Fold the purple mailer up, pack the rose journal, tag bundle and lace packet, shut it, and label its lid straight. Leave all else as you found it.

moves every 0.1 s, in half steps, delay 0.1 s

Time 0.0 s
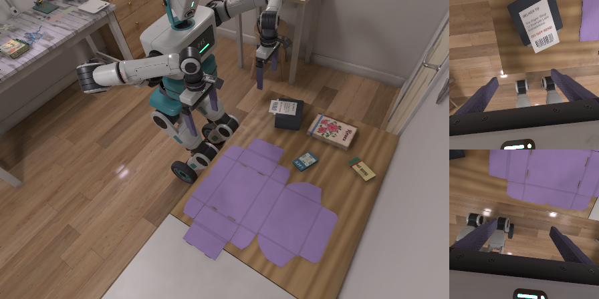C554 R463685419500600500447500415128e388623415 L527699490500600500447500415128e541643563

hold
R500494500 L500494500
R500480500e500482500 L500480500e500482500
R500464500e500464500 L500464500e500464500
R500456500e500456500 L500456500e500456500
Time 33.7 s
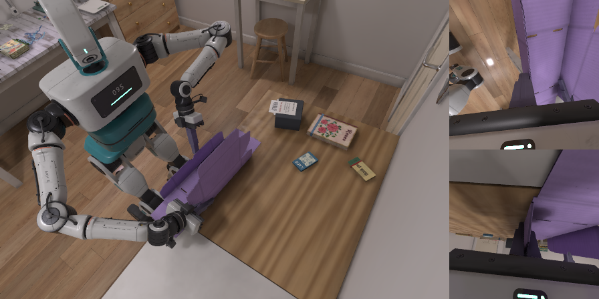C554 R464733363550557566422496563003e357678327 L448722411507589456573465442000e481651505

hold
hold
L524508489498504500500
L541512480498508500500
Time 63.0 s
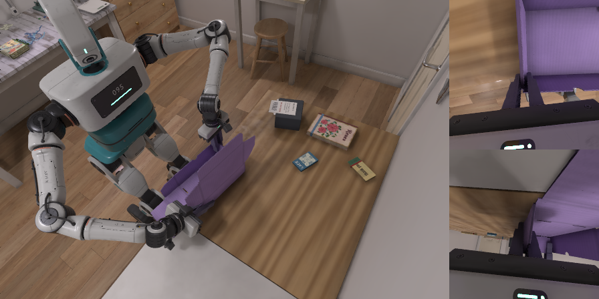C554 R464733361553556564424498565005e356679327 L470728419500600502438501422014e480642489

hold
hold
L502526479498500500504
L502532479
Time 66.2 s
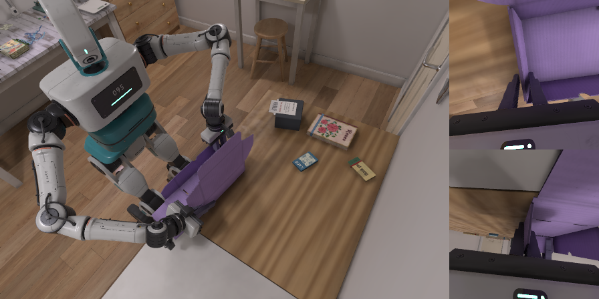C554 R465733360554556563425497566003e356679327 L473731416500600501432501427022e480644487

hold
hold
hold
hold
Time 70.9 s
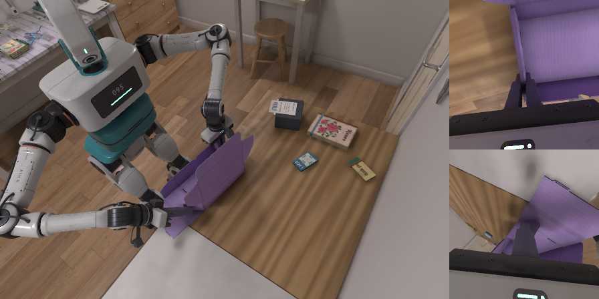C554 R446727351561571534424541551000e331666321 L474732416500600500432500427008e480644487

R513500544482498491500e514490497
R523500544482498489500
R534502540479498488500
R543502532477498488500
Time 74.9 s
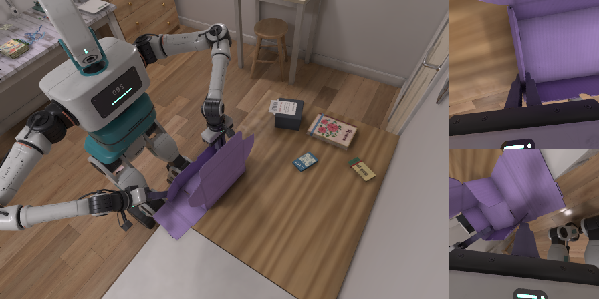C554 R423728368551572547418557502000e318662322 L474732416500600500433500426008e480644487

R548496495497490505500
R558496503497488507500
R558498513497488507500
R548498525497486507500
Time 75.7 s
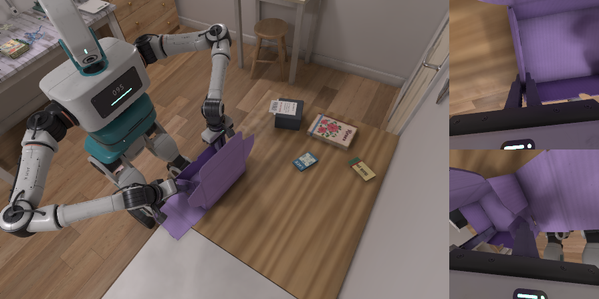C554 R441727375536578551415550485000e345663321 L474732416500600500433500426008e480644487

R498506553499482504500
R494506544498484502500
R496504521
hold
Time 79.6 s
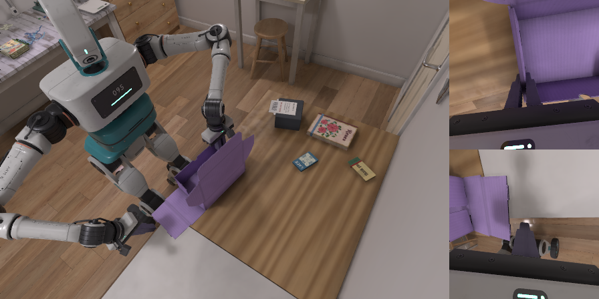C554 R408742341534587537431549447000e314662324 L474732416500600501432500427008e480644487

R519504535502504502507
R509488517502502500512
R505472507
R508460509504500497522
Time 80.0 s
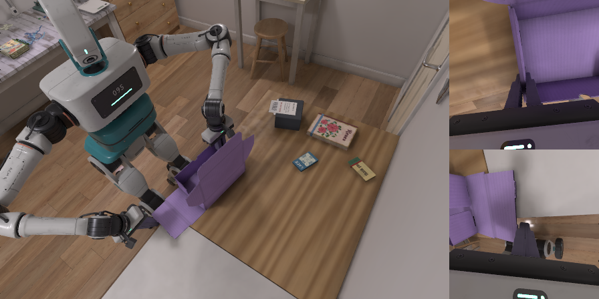C554 R411742347535586537429550450006e316662323 L474732416500600501432501427008e480644488

R511448504507500493500
R518438507512500487517
R517448503512500489500
R516460499511500492500e500492500
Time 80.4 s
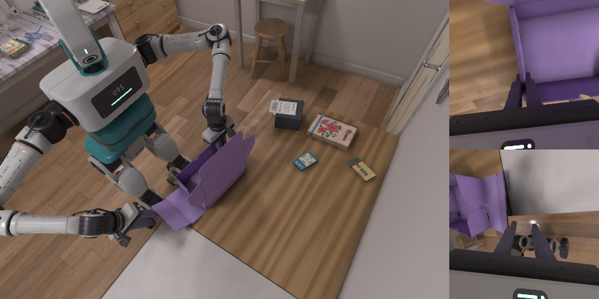C554 R413730347540582541432557453038e313660324 L474732416500600501433501426008e480644488

R524470497511500492500e507490496
R532476498510500490500e511496496
R536480499508500490500e518508497
R535482503509500492500e520508496
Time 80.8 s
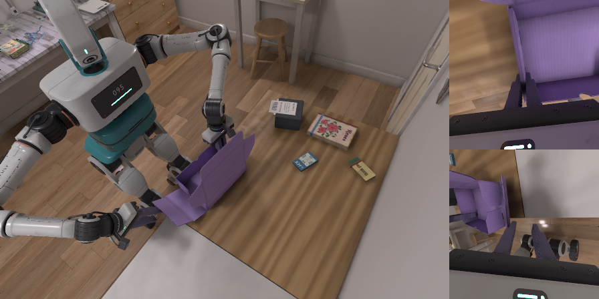C554 R417724347544576547436564457038e314659323 L474732416500600501433501426008e480644488

R537492513509500492500e526506495
R541498523509502492500e529508494
R543498534e533506493
R547490544500500500500
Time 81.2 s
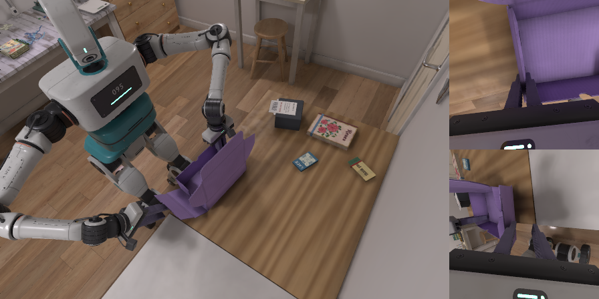C554 R426722350549570552440570461038e319661322 L474732416500600500433500426008e480644488

R548484548
R546484548
R546490550498500500500
R546496550496500503500
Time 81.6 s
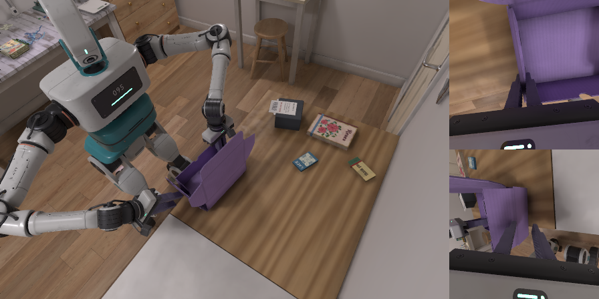C554 R436719360549571552440570461038e329661321 L474732416500600500433501426008e480644488

R538500539491500508500
R528502529484498511500e564470502
R521504522477494517500e566464505
R511508514473492520500e567466509
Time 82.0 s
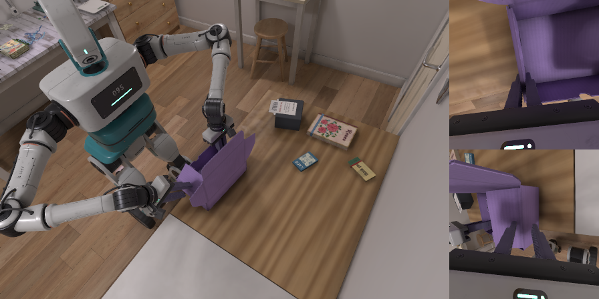C554 R444718368544577546436563456037e341658320 L475732416500600501433501426008e480644488

R505512507472492522500
R501514504472492522500
R500516502472492522500
R500520502472490524500
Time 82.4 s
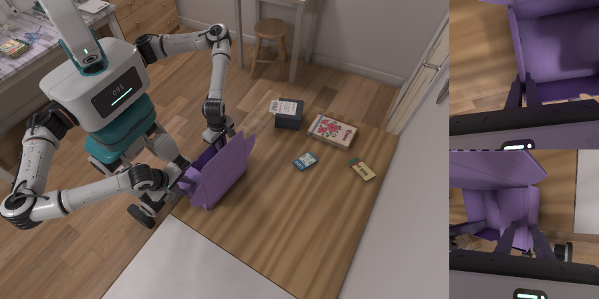C554 R445719370530590531431543441038e355650323 L475732416500600500433501426008e480644488

R500522500472490526500
R498526500472492526500
R498526500472494526500
R498526498474494525500
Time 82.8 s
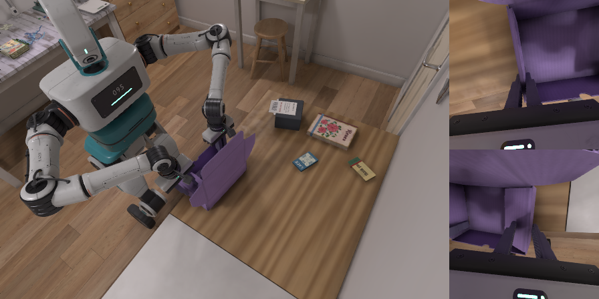C554 R446722370512598512430517430038e371645330 L475732416500600500433501426008e480644488

R497516496483496516500
hold
R497506494
hold
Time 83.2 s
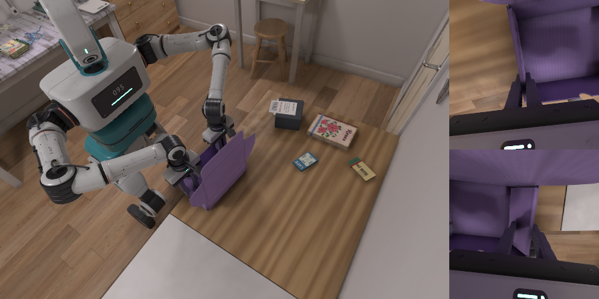C554 R446724370501600500431501428038e380643336 L474732416500600500433501426008e480644488

hold
R497522496
R497544496500500502490
R495540493500500502480
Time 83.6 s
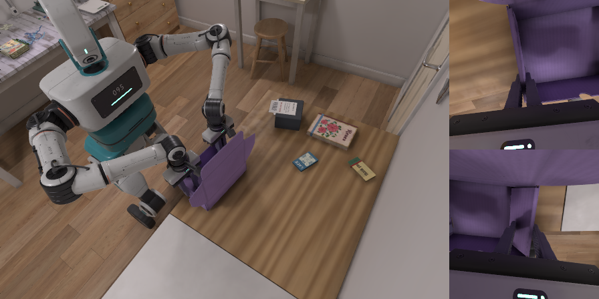C554 R446727370501600500431501427038e381645335 L474732416500600500433501426008e480644488

R489520488500500502462
R489506486
R489502486
R494502491
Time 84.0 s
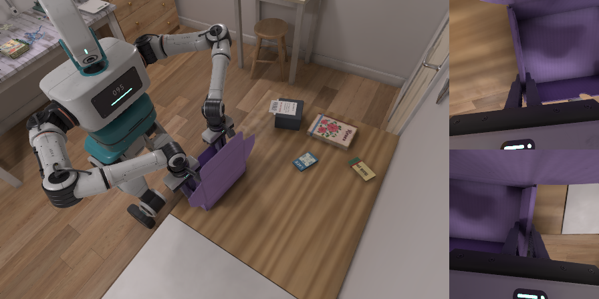C554 R444731369501600500432501427018e379646334 L474732416500600500433501426008e480644488

hold
hold
R502508498500502500497
R502514498
R502520498
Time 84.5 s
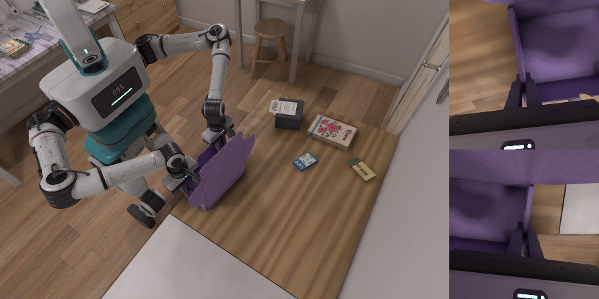C554 R443731368500600500432500426009e378646334 L474732416500600500433500426008e480644487

R502524498
hold
R502522498500502500504
hold
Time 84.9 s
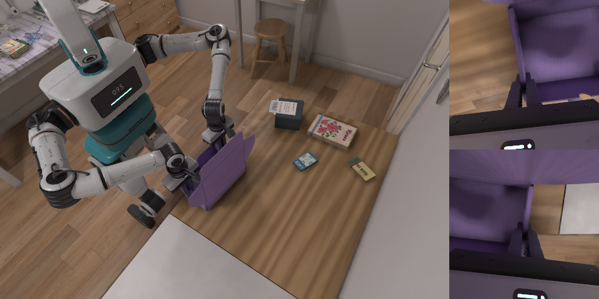C554 R443731368501600500432500426009e379646334 L474732416500600500433500426008e480644487

hold
R500512498e500500500 L500498500
R500504498e502496502 L502488500
R500494500e498490500 L502486502
R498488498500502502500e500490502 L498490500
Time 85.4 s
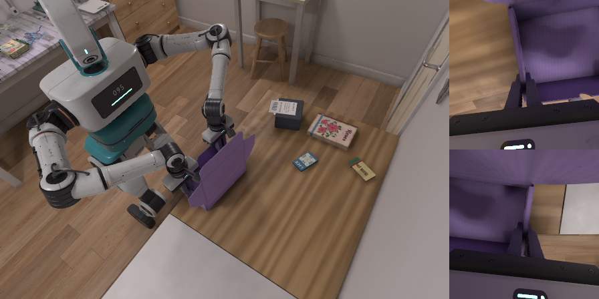C554 R444731368501600500432501427009e378646334 L475731416501600501433501426008e480644487

R500490498e500492502
Re500498500
R500498498
hold
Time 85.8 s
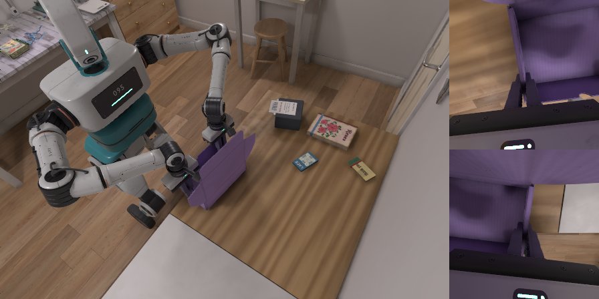C554 R443729368500600500432500427009e378644334 L475730416500600501433501426008e480643488

B501500500
B508500499
B520500496
B534500493
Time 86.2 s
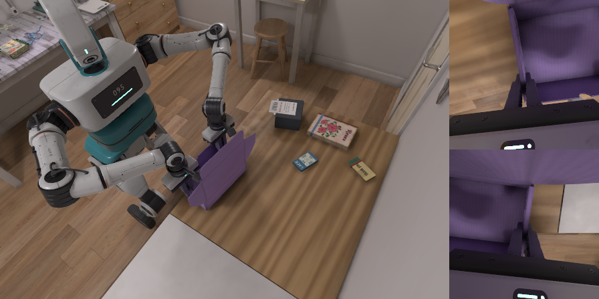C554 R444729367500600500432500427009e379644333 L475730415500600501432500426008e481643487

B546500492
B554499490
B558499489
B559500489
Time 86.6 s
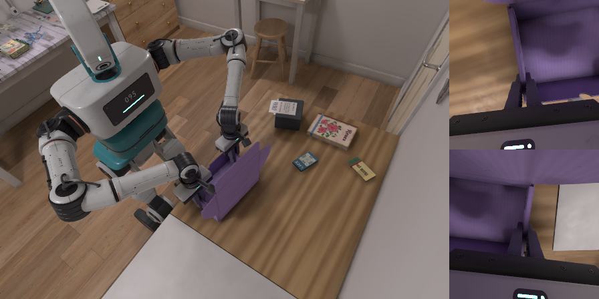C554 R457729354500600500430500428009e392644322 L490730401500600501431500428008e497643473

B555500490
B548499491
B538499493
B525500495
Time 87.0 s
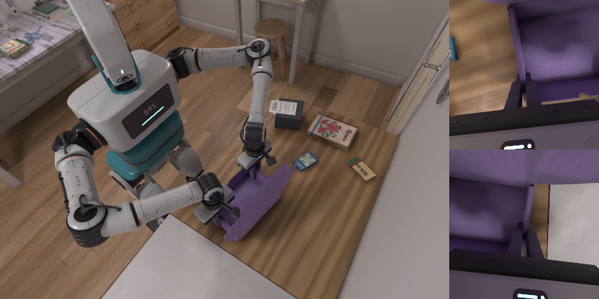C554 R476729335500600500428500431009e410644304 L510730381500600501428500430008e521643451

B511500498
hold
hold
hold
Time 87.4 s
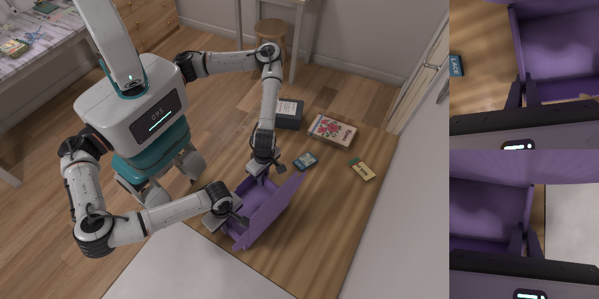C554 R479729332500600500427500431009e412644302 L513730377500600501428500431008e523643449

hold
hold
R515500495500492500500 L501500504500492500500
R528502488500484500500 L501500506500484500500
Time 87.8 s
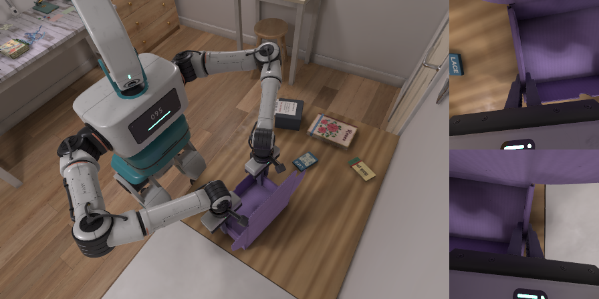C554 R478729332500600500427500431009e411644303 L513730378500600501428500431008e523643449

R530502488500484500500 L503502506500484500500
R525504491500488500500 L501504504500486500500
R513508495500494500500 L500508502
R504512499 L500512500
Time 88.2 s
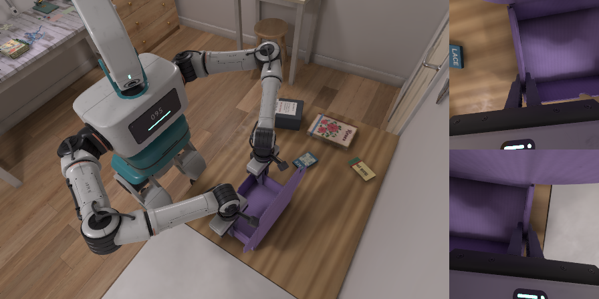C554 R484729330500600500436500423009e415646305 L513731379499600501437500423008e523643450

L500508500500500498500
R500504500
hold
hold
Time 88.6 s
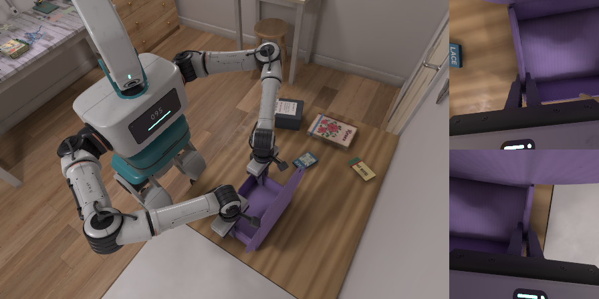C554 R485731329500600500437500422009e416647305 L513732379500600500437500422008e524644450

R500502500500500500513 L498500500500500500513
hold
L500500500
hold
R500502500
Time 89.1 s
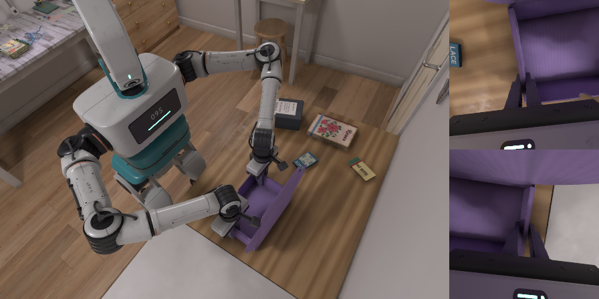C554 R485731329501600500437500422022e416647305 L513732379500600500437500422014e524644450

hold
R502484498 L506484497
R507452495 L516454489
R509434494500498500500 L521434484
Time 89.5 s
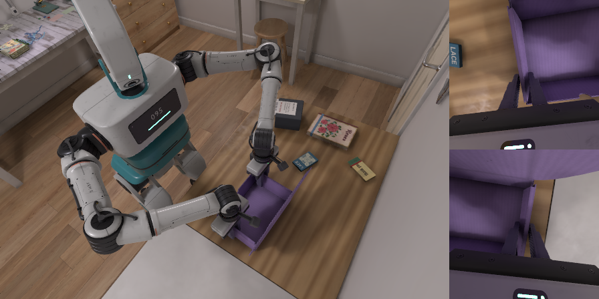C554 R485730329500600500437500422022e416646305 L514731379500600500437500422022e523644450

R507442495 L521434484502498500500
R506460501500498502478 L520450476502498500478
R509474513 L521470463
R509486515 L516486468
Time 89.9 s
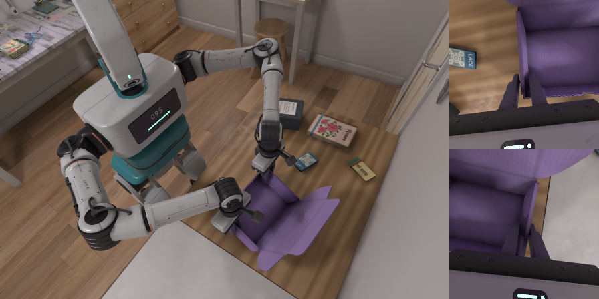C554 R487718329500600500438500422022e416641306 L518717374500600501438501422021e522639448

R509492515 L504496479
R510500518 L493506485
R511510524 L488516482
R511518526 L488518482
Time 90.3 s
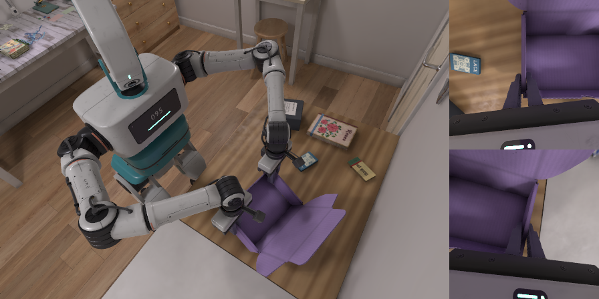C554 R487717327499600499436498423012e416641306 L522716372499600502438501422012e522639446

R511518526
R509518527 L486504482
R509522527
R509526525
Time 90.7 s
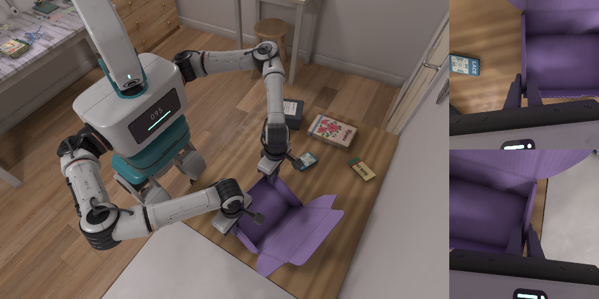C554 R487720327500600498435499424011e416642306 L522718372501600501437501422011e522640446

R509526525 L486500480
R509512525504492501500 L486504480
R509488525 L486512480
R509464525e511478512 L486520480e496504478
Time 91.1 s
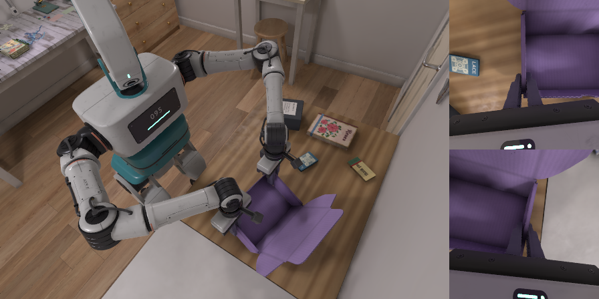C554 R487720328501600498435499424011e416642306 L522719372501600500437501422011e522640446

R512442528 L487530484e495506476
R514442532 L488532490e495506474
L488528490
R514482528 L488510490
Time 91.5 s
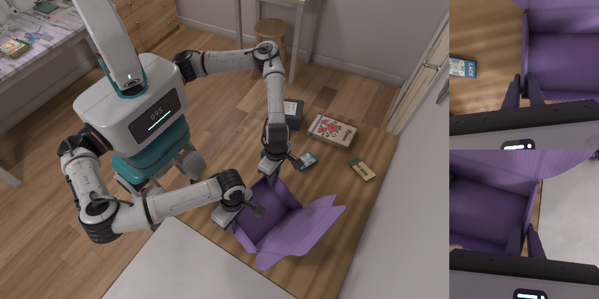C554 R486713327497600494436493424015e418637308 L522720371499600497437497422017e522641447

L488484490
L487460488
L486448489
L487462486
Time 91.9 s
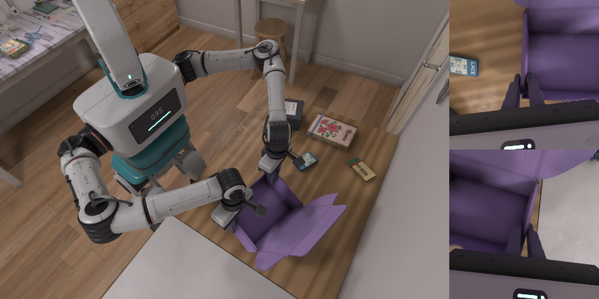C554 R486711327497600495436494424011e417637308 L522714372499600499437499422014e522637447

L486480482
hold
hold
hold
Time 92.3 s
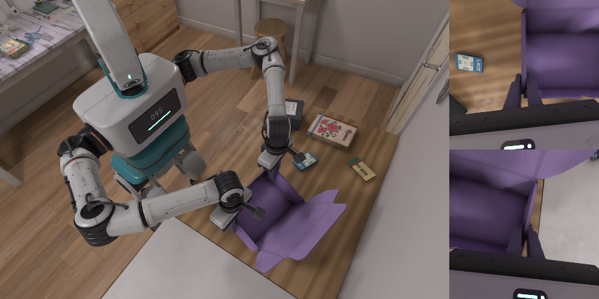C554 R487711327499600499436498424011e416637307 L522710372500600501437500422011e521636446

R507504517504492497505 L491506494500498498505
R504510507 L494512501
R505520503 L491524506
R506530501 L487536509
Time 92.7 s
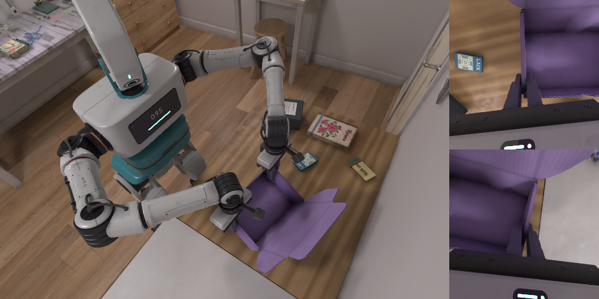C554 R487712327500600499437500423010e416639306 L521712373500600501437500423010e522637447

R508536500 L484540511500498500505
R508536500 L482538514
R503530504502498500505 L484534513
R493524507 L486528511500500498505e501502506
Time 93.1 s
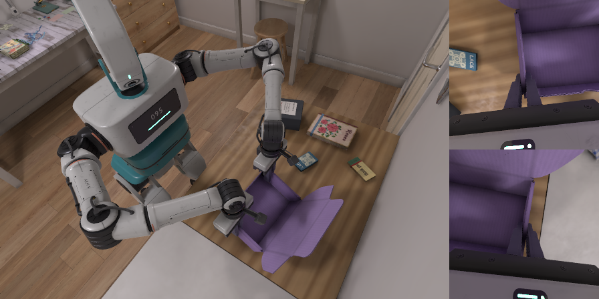C554 R488719327500600500438500422009e417642306 L518719375499600501438500422009e522640449

R488520511502500500500 L484528511
R486520513 L484528513
R486522511 L486528511
R490520510 L489526508
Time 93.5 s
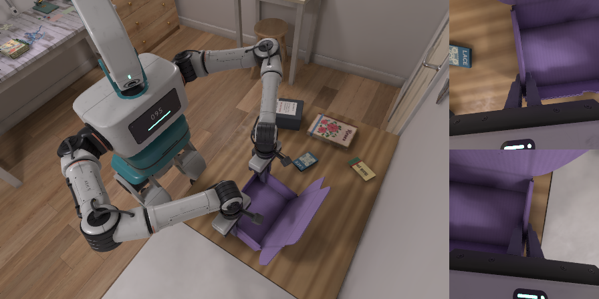C554 R486724328501600499438500422009e416644305 L515724378501600500438500422009e523640451

R489520508 L491524506
R491520508 L493524505
R491520508 L493522505
R491518508 L493520505
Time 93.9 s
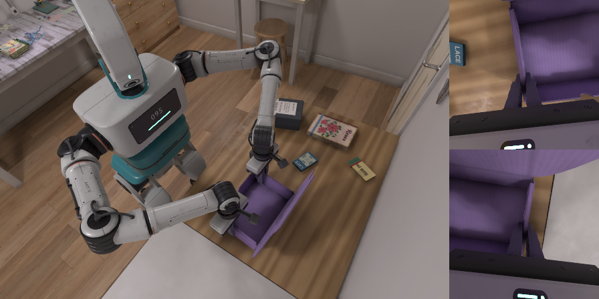C554 R484728330501600499438500422009e415645304 L513730379501600500438500422009e523643451

R495512505 L494512503
hold
L498502500
hold
R498506502502500502504
R498510502
R498516502
R498522502
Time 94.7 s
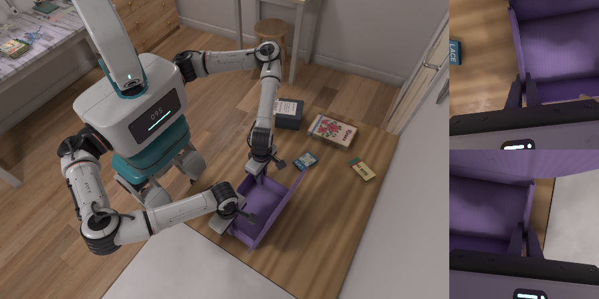C554 R483730331501600499438500422009e415646304 L512732380501600500438500422008e524644451

R498526500
R498532500
R498536502
R498532502502500502504
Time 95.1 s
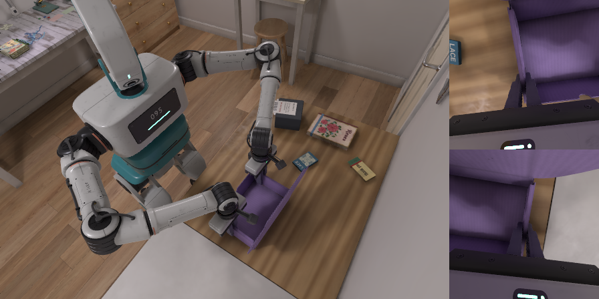C554 R483730331501600499438500421009e415647304 L512732380501600500438500422008e524644451

hold
hold
hold
hold
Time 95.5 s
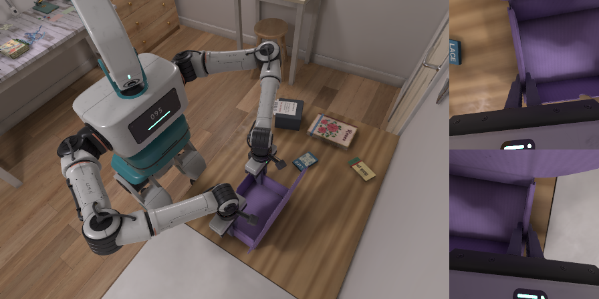C554 R483732331501600500438500421009e415648304 L512732380501600500438500422008e524644451

hold
R498526502502500500492
R498530502
R498534502
R498536502502500502500
